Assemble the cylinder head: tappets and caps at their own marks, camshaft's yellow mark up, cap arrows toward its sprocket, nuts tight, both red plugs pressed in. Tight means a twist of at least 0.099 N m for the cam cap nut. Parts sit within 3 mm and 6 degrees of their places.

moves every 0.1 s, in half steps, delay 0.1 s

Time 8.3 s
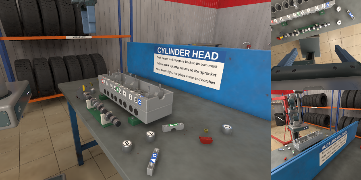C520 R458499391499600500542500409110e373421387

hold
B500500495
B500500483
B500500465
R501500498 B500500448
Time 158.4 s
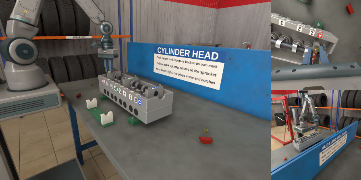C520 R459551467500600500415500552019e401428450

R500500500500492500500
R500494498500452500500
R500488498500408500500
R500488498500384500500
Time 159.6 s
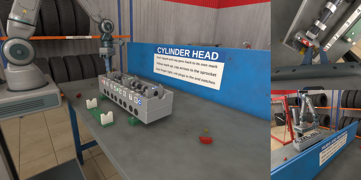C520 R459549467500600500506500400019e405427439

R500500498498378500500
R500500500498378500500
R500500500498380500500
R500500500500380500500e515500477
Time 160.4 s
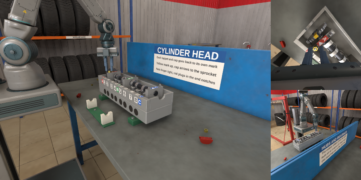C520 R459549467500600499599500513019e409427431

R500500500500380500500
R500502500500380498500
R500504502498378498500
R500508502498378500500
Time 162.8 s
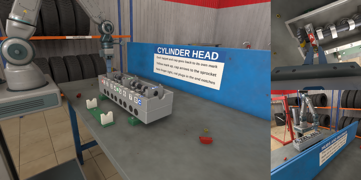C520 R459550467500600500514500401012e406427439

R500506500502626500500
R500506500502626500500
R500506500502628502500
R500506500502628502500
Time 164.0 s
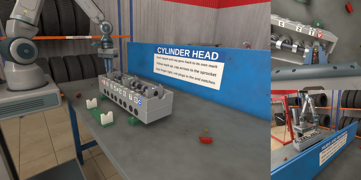C520 R459551467500600500418500557013e400428452

hold
R498506500500504500510
R498506500500504500506
R500504500
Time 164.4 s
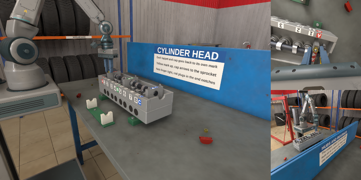C520 R459551467500600500418500558019e400429452

hold
R500498500
R500482500
R500466500
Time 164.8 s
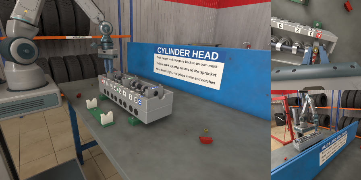C520 R459549467500600500419500559019e399428451

R495450505
R486448518500498500500
R467466540500484500500
R450494563500466500500
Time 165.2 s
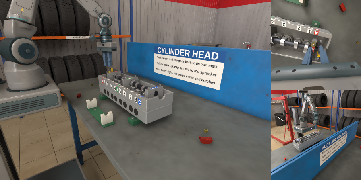C520 R456541471500600501417500555019e393425447

R439518577500440500500
R436530583500420500500
R437538581500410500500
R437544579500408500513
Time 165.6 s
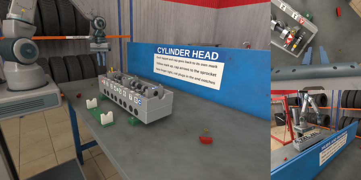C520 R442547489500600500400500498019e391426451

R437550577500410500500
R440552575500410500500
R440556575500410500500
R442560574500410500500e521530549
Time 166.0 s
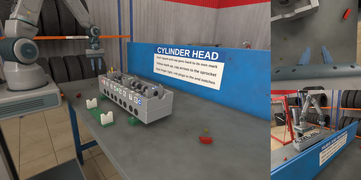C520 R431557503500600500417500444032e393430461

R445564570502410500500
R450568565502412500500
R453572558500420500500
R459574549500432500500
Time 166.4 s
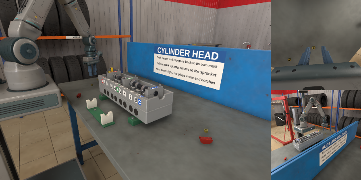C520 R420571517500600500466500406032e398439473

R473560531502458500500
R489542514502482500500
R497520504
R500508500500498500500
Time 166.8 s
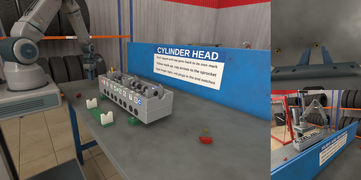C520 R416581521500600500486500401032e400446480

hold
hold
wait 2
R502514498500502498500
R503530495500504498500
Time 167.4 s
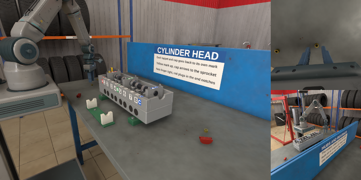C520 R416581521500600500486500401032e400446481

R501536494
R500530498
R500518500
hold
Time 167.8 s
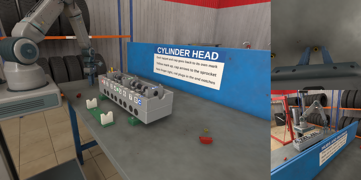C520 R417588520500600500485500401032e401450485

hold
R500498500500500500468
R500500500
hold
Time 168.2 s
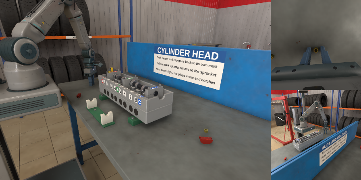C520 R417588520500600500485500401012e401450485

hold
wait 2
R500482498
R500458498
R506428493500496500500
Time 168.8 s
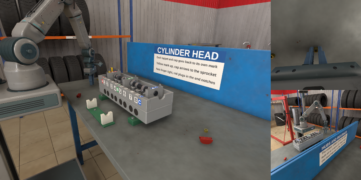C520 R417584520500600500485500401012e400447482

R511410484500488500500
R522402470500474500500
R532402455500460500500
R544410444500450500500
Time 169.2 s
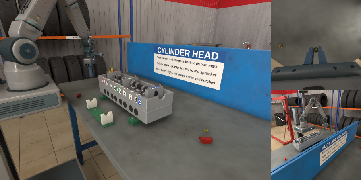C520 R421565515500600501502501400012e399435466

R552420435500444500500
R556432426498440500500
R559442420498438500500
R564452417498438500500
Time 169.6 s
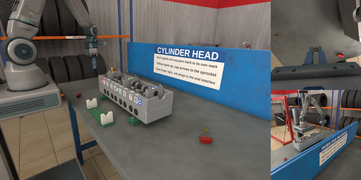C520 R432550500500600501543501410012e399427448

R566458416500438500500
R567464414500440498500
R567468412500440498500
R569474410498438500500
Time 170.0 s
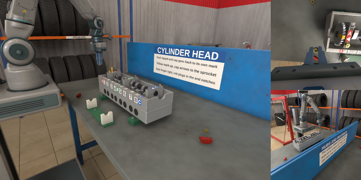C520 R446542482500600502577501436012e398424436

R570480408498438500500
R570484408498438500500
R570486408498440500500
R570492408498440500500
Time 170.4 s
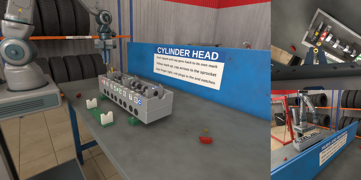C520 R460538463498600501597502475012e401424430

R570496408500440500500
R570500408500440500500
R570504408498440500500
R569512412498448498500
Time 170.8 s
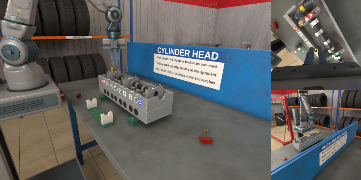C520 R475538444498600501598502517012e408426424

R561518419500460498500
R545522440500476500500
R528522465e531514480
R511514486498496500500
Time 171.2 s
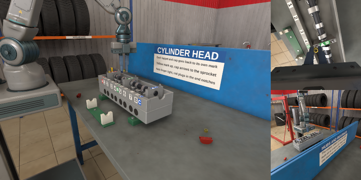C520 R485542431497600500593502536012e417430419

hold
R500500500
hold
R500502500
R500512502501500496500
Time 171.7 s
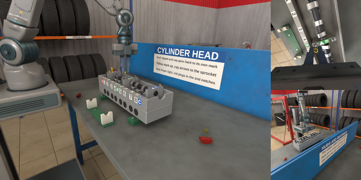C520 R485543431498600500593502537012e418430418

R499520504501500494500
R500524502
R500524500
R500522500
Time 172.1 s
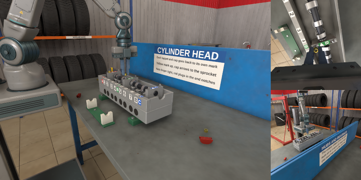C520 R485547431500600500593500537012e419431418

R500518500
hold
R500504500500510500500
R502504500500550500500
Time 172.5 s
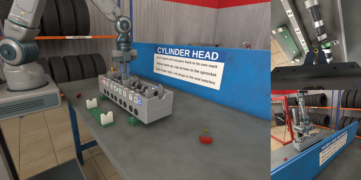C520 R485550431500600500594500535012e420432418

R502504500500596500500
R502504500500620500500
R500504500500626500500
R500504500502626500500
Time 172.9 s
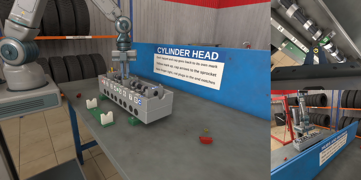C520 R485550431500600500596500471012e420431424

R500504502502626498500
R500504502500626500500
R500504502502626500500
R500504502502626500500
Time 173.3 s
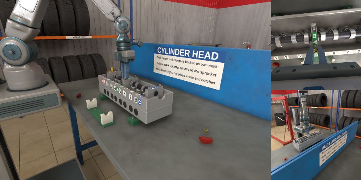C520 R485550431500600499537499407012e419432430

R500504502502626500500
R500504502502626500500
R500504502502626500500
R500504502502626500500
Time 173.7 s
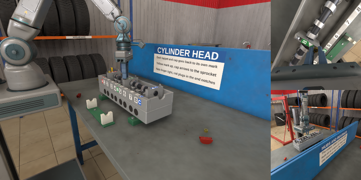C520 R485550431500600499442499419012e419432437

R500504502502626500500
R500504502502626500500
R500504502502626500500
R500506502502626500500
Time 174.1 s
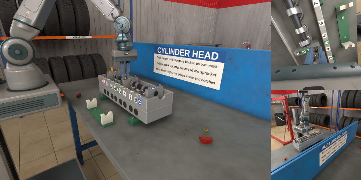C520 R485550431500600499401499484012e419434444

R500506502502626500500
R500506502502626500500
R500506502502618500500
R500506502502578500500
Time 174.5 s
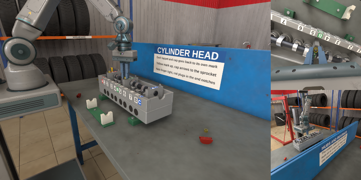C520 R485550431500600500432500573012e419437452

hold
R500506502500506500500
hold
hold
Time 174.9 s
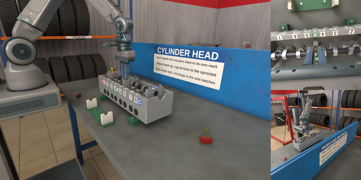C520 R485550431500600500443500582012e419437453

R500506502500500500510
R500506502500500500509
hold
hold
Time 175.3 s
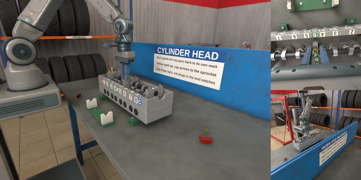C520 R485551431500600500443500582021e419438453

R500498500502492500500
R500496500500452500500
R500496498500408500500
R500496498500384500500
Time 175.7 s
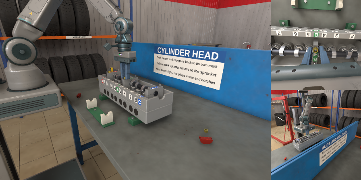C520 R485550431500600500419499559021e419436450

R502498498500380500500
R502500500498378500500
R500500502498378500500
R498500500500380500500
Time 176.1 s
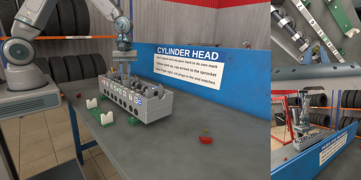C520 R485550431499600499406499466021e419434442

R500500500500380500500
R500500498500380500500
R500500500500378500500
R500498500498378500500
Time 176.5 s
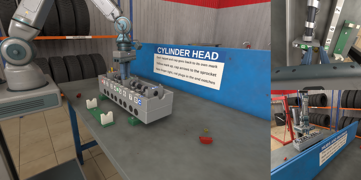C520 R485550431500600500456500410021e420432435

R500498500498378500500
R500500500500380500500
R500500500500380500500
R500500500498380500500
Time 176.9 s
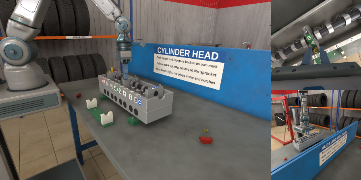C520 R485550431500600500540500408021e420432429

R500500500498378500500
R500500500500378500500
R500500498500378500500
R500500500498380500500
